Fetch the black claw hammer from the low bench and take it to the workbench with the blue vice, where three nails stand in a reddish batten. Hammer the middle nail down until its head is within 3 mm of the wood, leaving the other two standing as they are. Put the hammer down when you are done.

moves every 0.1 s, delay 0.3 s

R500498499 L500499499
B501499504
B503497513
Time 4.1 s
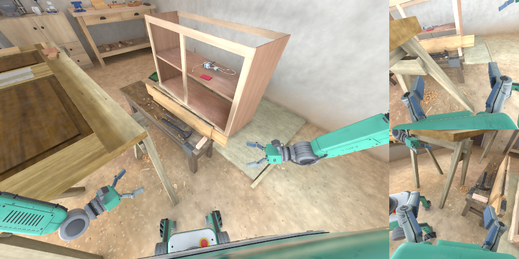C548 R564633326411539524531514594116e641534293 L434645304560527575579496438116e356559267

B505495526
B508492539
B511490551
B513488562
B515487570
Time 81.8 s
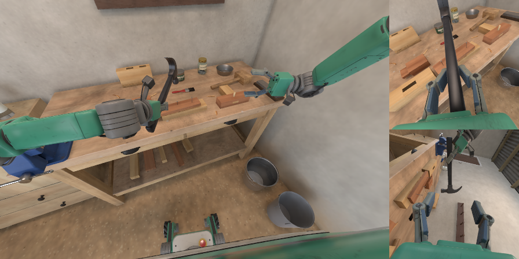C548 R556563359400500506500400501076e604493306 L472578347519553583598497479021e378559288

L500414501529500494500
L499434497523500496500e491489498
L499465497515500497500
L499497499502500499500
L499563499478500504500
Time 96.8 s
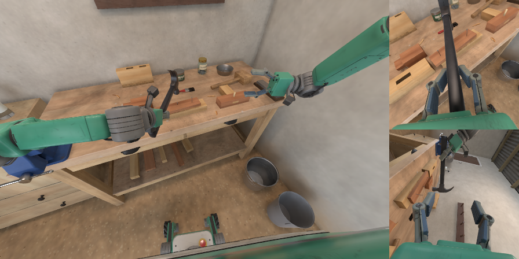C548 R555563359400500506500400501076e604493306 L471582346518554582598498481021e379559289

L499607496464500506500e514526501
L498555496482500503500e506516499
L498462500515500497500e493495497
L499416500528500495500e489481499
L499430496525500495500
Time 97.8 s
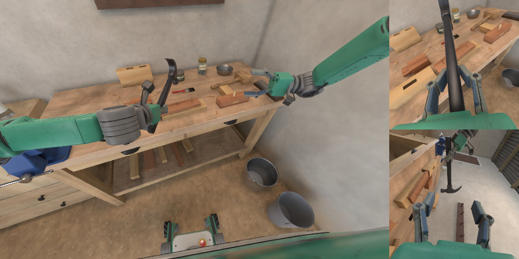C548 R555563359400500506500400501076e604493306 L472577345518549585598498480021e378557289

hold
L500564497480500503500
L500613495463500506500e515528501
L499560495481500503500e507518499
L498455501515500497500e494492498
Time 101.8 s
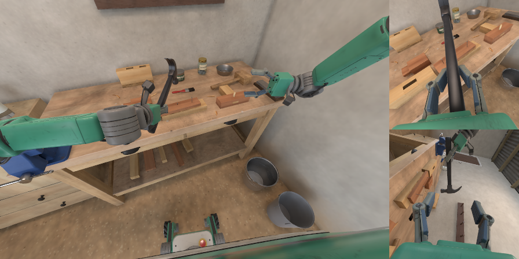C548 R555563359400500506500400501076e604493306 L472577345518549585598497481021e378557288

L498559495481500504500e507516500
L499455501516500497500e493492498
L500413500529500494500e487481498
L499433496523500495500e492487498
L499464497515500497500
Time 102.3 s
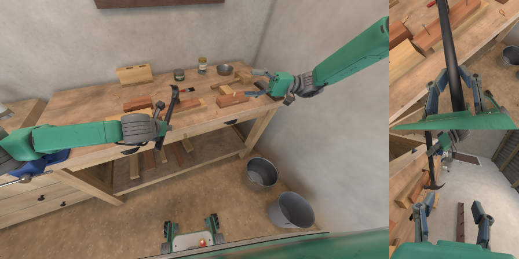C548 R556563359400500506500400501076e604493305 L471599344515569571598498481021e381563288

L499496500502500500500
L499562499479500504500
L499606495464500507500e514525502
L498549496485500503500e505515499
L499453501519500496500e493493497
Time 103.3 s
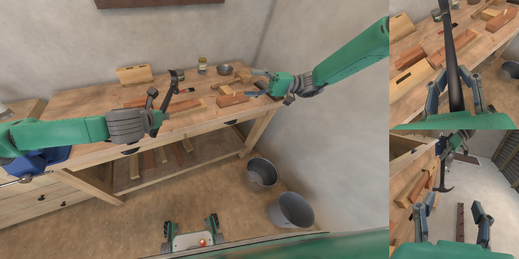C548 R555563359400500506500400501076e604493306 L472583345518554582598498481021e379558289

L498607496463500507500e515525502
L498552496484500503500e506516499
L499457500517499496500e492495497
L500415500529500494500e490481499
L499432497524500496500e492486499
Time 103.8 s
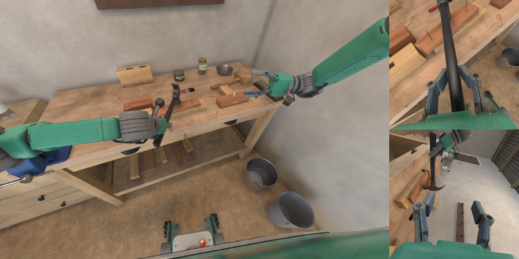C548 R556563360400500506500400501076e604494306 L471605345514575565598499481021e381561289

L500461498516500497500
L499496499502500499500
L499562499478500504500
L498607496463500507500e515525502
L498555496482500503500e507515500
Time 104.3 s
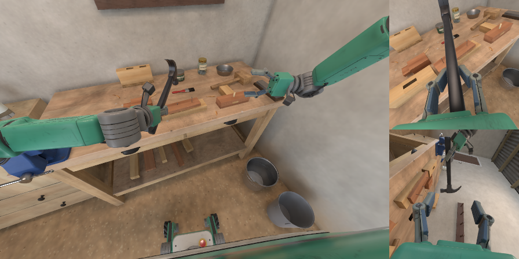C548 R555563359400500506500400501076e604493306 L472578345518549585598498481021e378557289

L499462500515500497500e493496497
L500416500529500495500
L500428497525500495500
L500455499519500496500
L499483499
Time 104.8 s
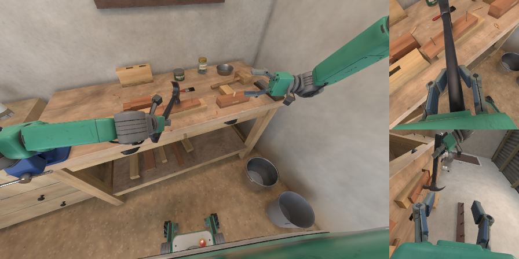C548 R555563359400500506500400501076e604493305 L471592344516565575598498480021e380560288

hold
hold
hold
hold
L498564496480500504500e507517499
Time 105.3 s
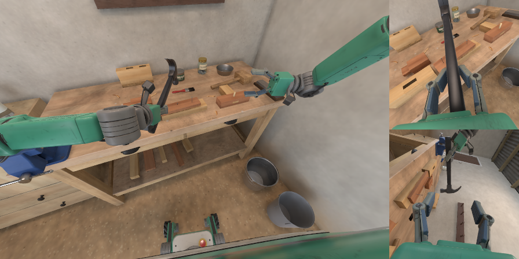C548 R556563359400500506500400501076e604493306 L472577345518550585598498480021e378556289

L498612494462500507500e514527501
L498558495481500503500e506516499
L499455501516500497500e493492498
L499414501529500495500
L499433497524500496500
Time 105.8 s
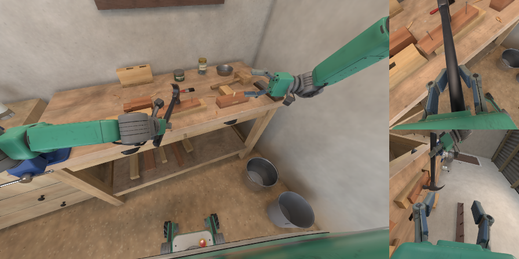C548 R556563360400500506500400501076e604493306 L471605344514574566598498481021e381562289

L499464497515500497500
L499497499502500499500
L499563498478500504500e507516500
L499607495463500507500e515526502
L499550496484500503500e506514500
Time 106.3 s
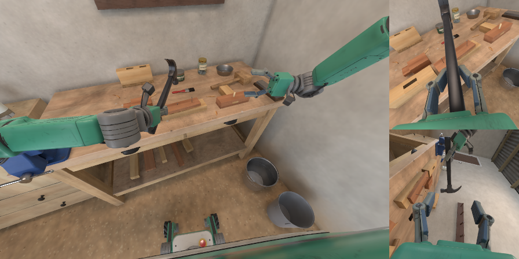C548 R556563359400500506500400501076e604493306 L471578344518549585598498480021e378557289

L499453502519500496500e492492497
L499414500529500494500e488481498
L499433497524500496500e493487499
L500465497515500497500
L499497500502500500500
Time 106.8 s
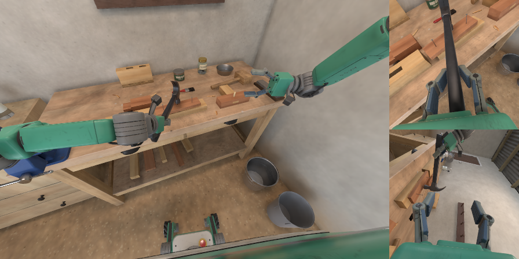C548 R555563359400500506500400501076e604493305 L471591344517562576598498480021e379560288

L499563499478500504500
L499607496463500507500e515524503
L499554495483500503500e507516500
L499460500516499496500e494495497
L499416500529500494500e488482497
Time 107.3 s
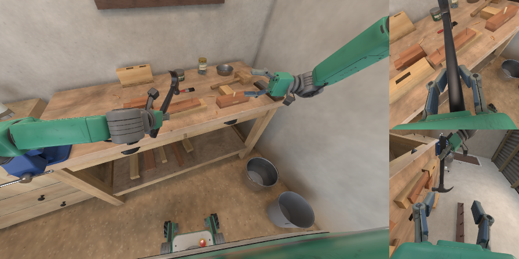C548 R556563360400500506500400501076e604493306 L471594345516566573598499480021e379558289

L499430497525500496500e491487498
L500458498518500497500
L499495499502500499500
L499563499478500504500
L499607496463500507500e515525503
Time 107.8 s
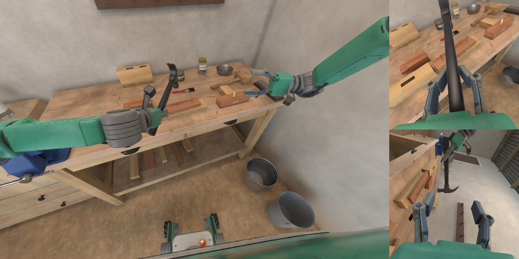C548 R555563359400500506500400501076e604493306 L471579344518549585598498480021e378557288

L499557496482500503500
L499464500514500497500
L499417500529500495500
L499426497526500495500e492485498
L500452499520500496500e495497497
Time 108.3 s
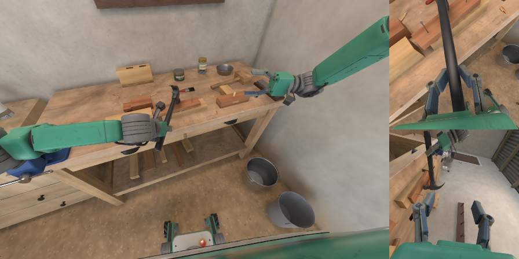C548 R556563359400500506500400501076e604493305 L471601344515571569598498480021e381562288

hold
hold
hold
hold
hold
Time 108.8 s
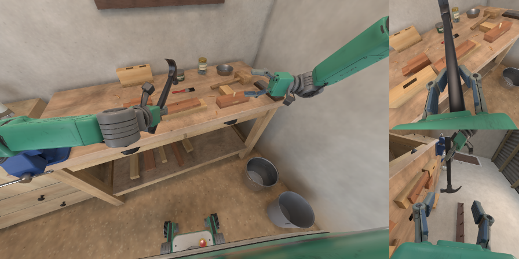C548 R555563359400500506500400501076e604493306 L471578344518549585598498480021e377556288

L499564496479500504500
L499612494462500507500e516525503
L499559495481500503500e507516500
L499455501515500497500e494492498
L499413500529500495500
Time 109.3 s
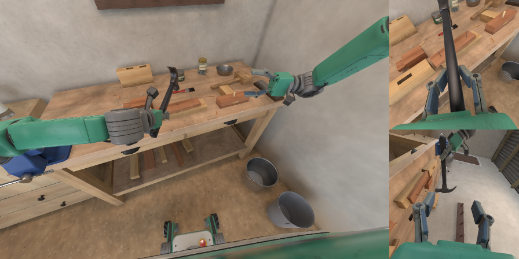C548 R556563360400500506500400500076e604493306 L471593345516564575598499480021e378557289

L499433496524500495500
L500465497515500497500
L499498500501500500500
L499563499479500504500
L499606496464500506500e515527502
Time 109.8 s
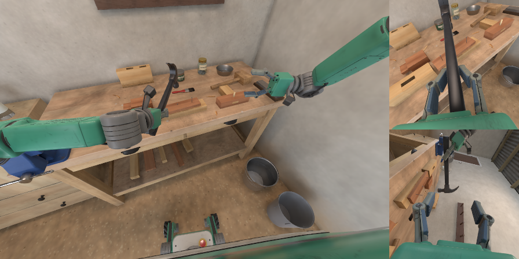C548 R555563359400500506500400501076e604493306 L471579344518549585598498480021e378557289

L498549496485500503500e505516499
L499452501519500496500e493493497
L499414500529500494500e489480498
L499434497523499495500e493487499
L500465497515500497500e497497498
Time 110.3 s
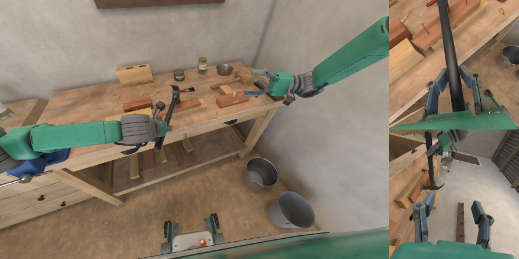C548 R556563359400500506500400501076e604493305 L471600344515569571598499480021e381562288

L499497499502500500500
L499564499478501505500
L499607496463500507500e515525503
L499552496484500503500e507516500
L499456501518499496500e493495497
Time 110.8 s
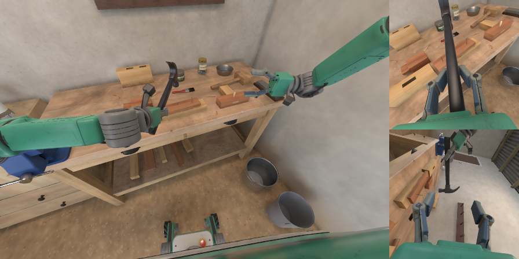C548 R556563360400500506500400501076e604493306 L471582344518553583598498480021e378556289

L499415500529500494500e488482497
L499433496523500495500
L500462497516500497500
L499496499502500500500
L499563500479500504500
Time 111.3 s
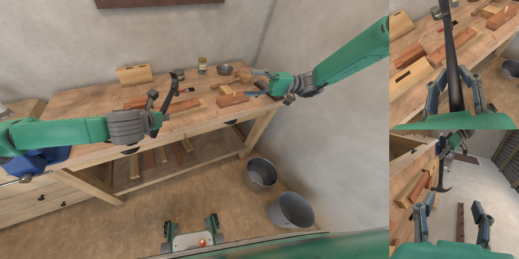C548 R555563359400500506500400501076e604493306 L471584344517555582598498480021e378557289

L499607497464500507500e515525503
L499556496482500503500e508517500
L499462500515500497500e494496497
L499417499528500494500e488482497
L499429496525500495500e492486498
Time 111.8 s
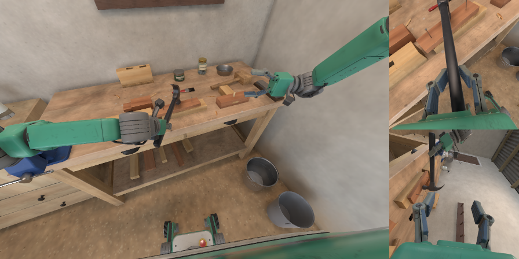C548 R556563360400500506500400501076e604493306 L471605344514574565598499481022e381560290

L500455499519500496500
hold
L499496500
hold
hold
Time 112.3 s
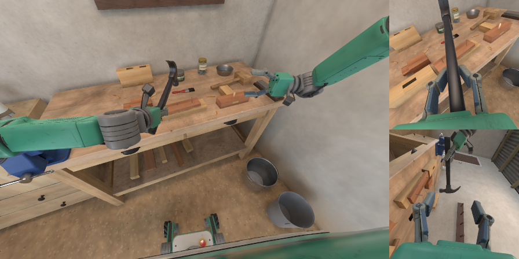C548 R555563359400500506500400501076e604493306 L471578344518548585598498480021e377556289

hold
L498564497481500504500
L497614494464500508500e514528501
L497569494479500505500e508521499
L499473499510500498500
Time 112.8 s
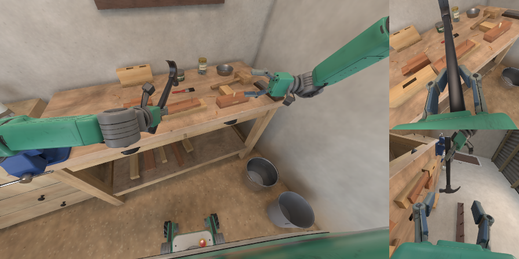C548 R556563359400500506500400501076e604493306 L472579344518550585598498480021e378556289

L500420500527500495500
L499422497527500495500
L500445500521500496500
L499490499505500499500
L499563499479500504500e506517500
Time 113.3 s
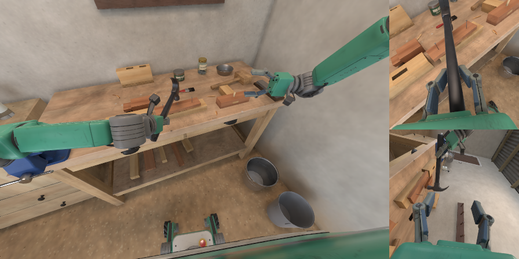C548 R555563359400500506500400501076e604493306 L471587343516556581598499480021e379559288

L498609497463500507500e514527502
L498561496480500503500e508516500
L500471499511500497500e495495498
L500420499527500495500e489483498
L499422497527500495500e491485498
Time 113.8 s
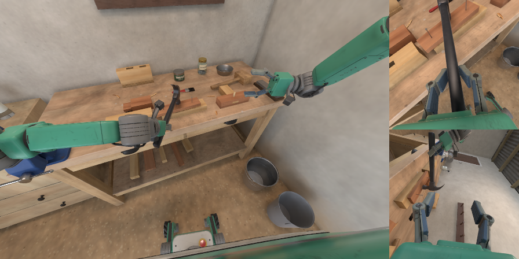C548 R556563360400500506500400501076e604493306 L471606344514573567598500480022e380560289

L500444500522500496500
L500490499505500499500
L499563499479500504500
L498608497463500507500e514525502
L498562496480500503500
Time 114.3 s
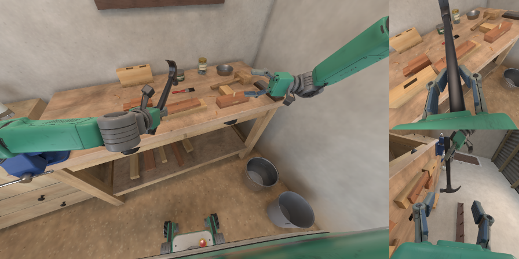C548 R555563359400500506500400501076e604493306 L471579343518547586598499480021e377556288

L499474499511499497500
L500421500527500495500
L500421498528500495500
L501444500522500496500e494494498
L499489498505500499500
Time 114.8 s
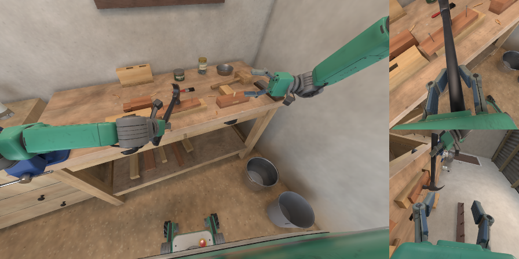C548 R555563359400500506500400501076e604493306 L471595343516564575598499480022e379560288

L498563498478500504500
L498608497463500507500e514526502
L498563496480500503500e508517500
L499474500511500497500e494497497
L500420500527500495500e489483498
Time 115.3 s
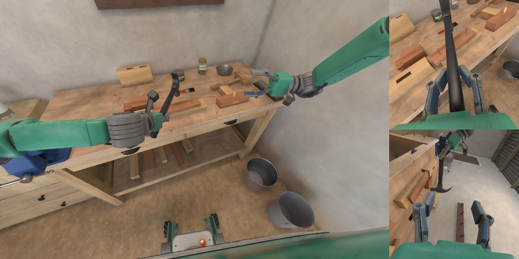C548 R555563360400500506500400501076e604494306 L471595344516565575598499480022e378557289

L500420497528500495500
L501443500523500496500
L500478498510500498500
hold
hold
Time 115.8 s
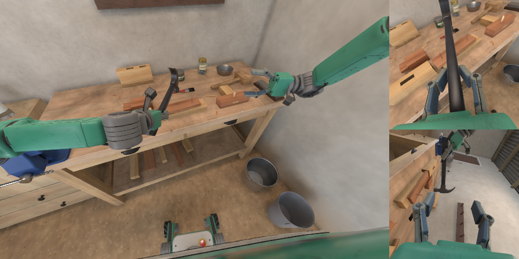C548 R555563359400500506500400501076e604493306 L471580344518548586598499480022e378557289

hold
hold
L498563496482500504500
L498613494465500507500e512529500
L497575494478500504500
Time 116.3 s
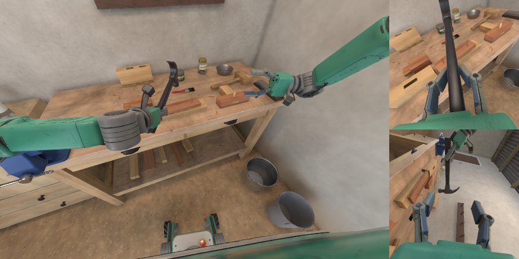C548 R556563359400500506500400501076e604493306 L471578344518548586598499480022e377555289

L499488498504500498500
L499446500517500496500
L499451498517500497500
L500451499518500497500
L500456500518500497500
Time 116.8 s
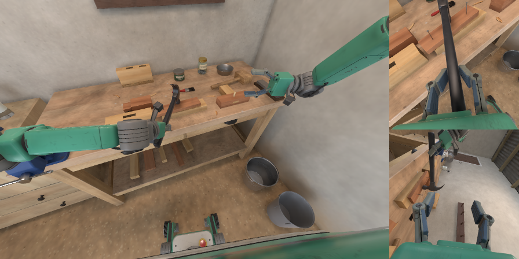C548 R556563359400500506500400501076e604493305 L471598343516564575598499480022e379561288

L500528497492500501500e503510499
L498596495467500506500e512524501
L498567496477500504500e509516501
L499489500503500499500e498498499
L499447500516500497500e494488499
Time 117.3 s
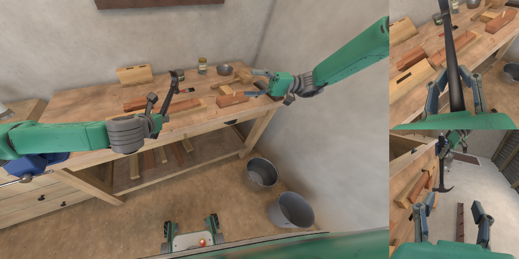C548 R556563360400500506500400500076e604493307 L471594343516560579598499480022e378558289

L499451498517500497500
L500452499518500496500
L500456501518500496500
L500528497491500502500
L498596494467500507500e513522502
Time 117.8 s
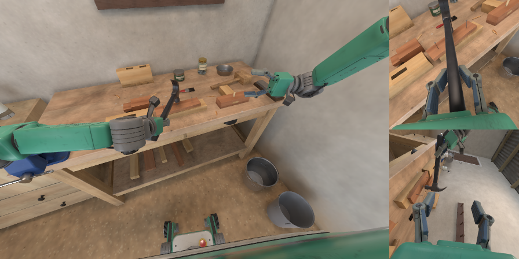C548 R555563359400500506500400501076e604493306 L471590343517557581598499480022e378559288

L498567496478500504500
L499489500503500498500
L500447501516500496500
L500451498517500497500
L500452498518500497500
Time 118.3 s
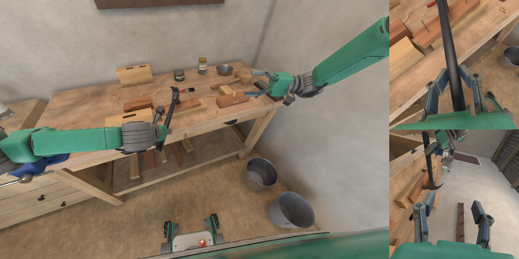C548 R556563359400500506500400501076e604493306 L471605343515569571598499480022e380563288

L499455500518500497500
L499528497492500502500e503511499
L498596495467500506500e512524501
L498568496477500504500e508518500
L499488500503500499500
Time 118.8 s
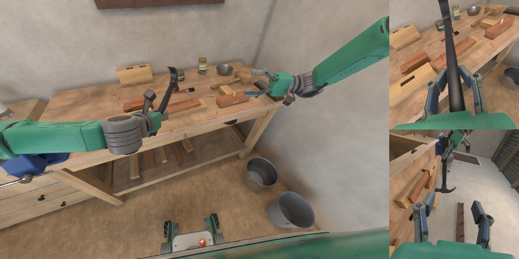C548 R555563359400500506500400501076e604493306 L471583343518549585598499480022e377556288

L500447500516500497500
L500452499517500497500
L500453499518500496500
L500445501522500495500
L499461498515501497500
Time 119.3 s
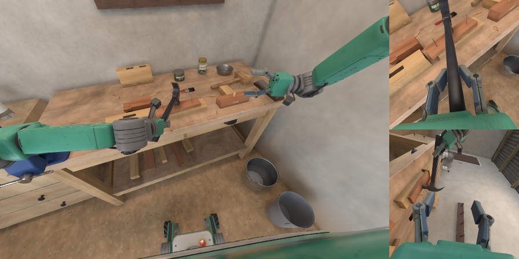C548 R555563359400500506500400501076e604493306 L471594343516561577598499480022e379559288

L499482497508500499500
hold
L500498500503500499500
hold
L499496498
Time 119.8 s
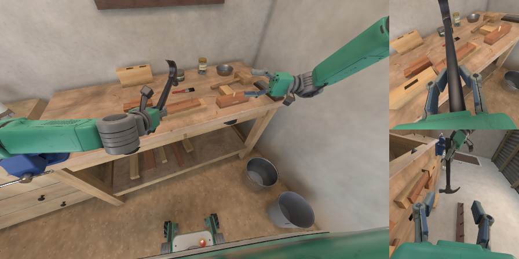C548 R556563359400500506500400501076e604493306 L471578343518544588598499481022e377555288

L499507497501500500500
L499566496482500503500e505523497
L497613495466499505500e512535497
L497562495483499502500e505521497
L499468500513500497500e495497497
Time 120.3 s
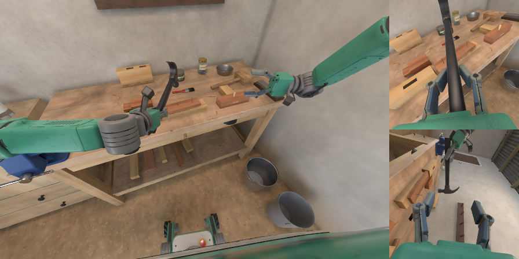C548 R556563359400500506500400501076e604493306 L471581343519547586598499480022e377555288

L500419499527500495500
L499426497526500495500
L499450500521500496500
L499493499505500499500
L499562499479500504500
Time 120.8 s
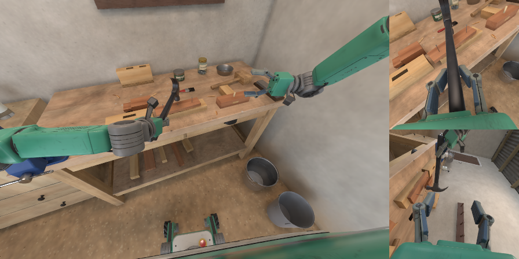C548 R556563359400500506500400501076e604493306 L471587343518550585598498481022e377560287

L499608496463500507500e514523502
L499559496481500503500
L499471499512499498500
L499420500527500495500
L499424497526500495500
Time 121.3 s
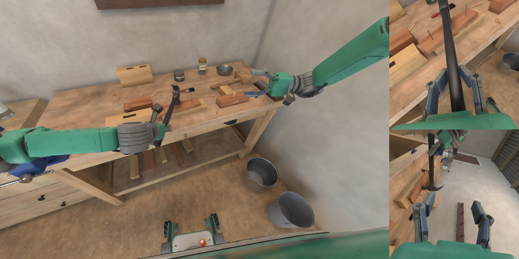C548 R556563360400500506500400501076e604494306 L471607343515568572598499480022e379562288

L500448500521500496500
L500491499506500499500
L499563499479501504500e506517499
L498608497463500507500e513525501
L498560496480499503500
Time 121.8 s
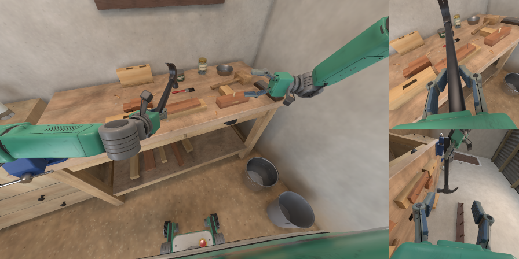C548 R556563359400500506500400501076e604493306 L471580343519541589598498481022e376557287

L499474499511499498500
L499421500527500495500
L499422497527500495500e491488498
L500446500521500496500
L500490499506500499500
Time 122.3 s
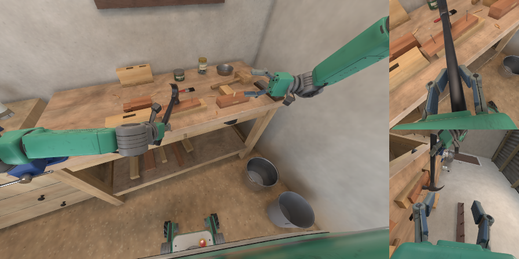C548 R555563359400500506500400501076e604493306 L471596343517557581598498481022e378562287

L499562499479500504500
L498608497463500506500
L498562496481500503500
L499476498510500498500e496499497
L500421499527500495500e490487497
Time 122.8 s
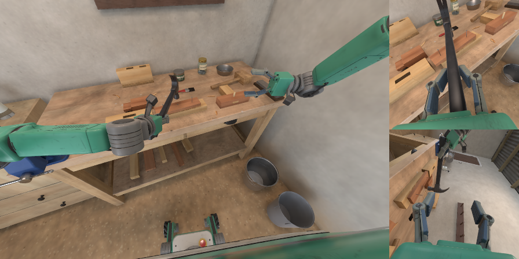C548 R555563360400500506500400501076e604493306 L471595343517560579598498480022e377559288

L500420497528500495500e492488498
L500445500521500496500
L499477500
hold
hold
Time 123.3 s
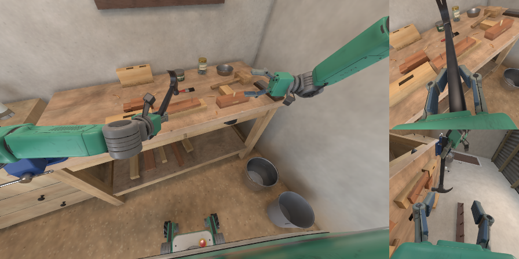C548 R555563359400500506500400501076e604493306 L471581343519542589598498480022e377558287

hold
hold
L500562494485501505500
L499612490472502509500
L498574491484502506500
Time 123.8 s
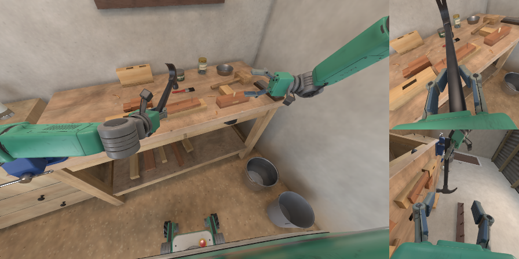C548 R556563359400500506500400501076e604493306 L471579343519541589598498480022e376557287

L498489498506500500500e497503497
L499449500516500497500
L500453499517500497500
L499452500518500497500
L500455500518500497500
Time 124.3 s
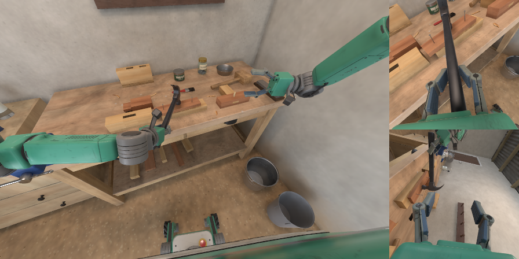C548 R556563359400500506500400501076e604493306 L471599341518554582598501478022e378564286

L499527497492500501500
L499595494468500506500e510520500
L498568496477500504500
L498490500503500499500
L499449501516500497500
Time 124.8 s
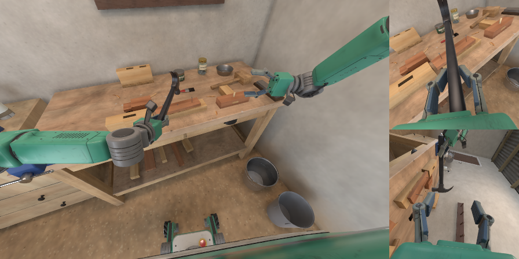C548 R556563360400500506500400500076e604493307 L471595342518549585598502478022e377561287

L500452499517500497500
L500451500518500496500
L500444501523500495500
L499461498516500497500
L499483497
